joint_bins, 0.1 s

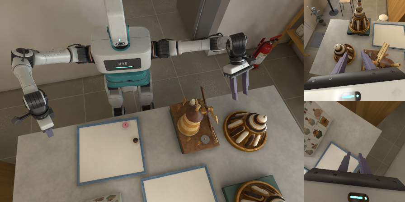R joints 141 43 -122 80 -72 101 87, 503 -364 314, 13 -22 -97, -87 -50 0, 32. L joints 149 77 -101 90 -98 106 27, 438 557 406, 55 23 -80, 39 -92 0, 53. Torso joints 373. Base. Camera 833 80 1204, -45 6 -89, 10 99 2

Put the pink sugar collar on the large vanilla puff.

128 128 128 128 128 128 128 63 132 120 127 136 136 132 144 106 127 128 128 128
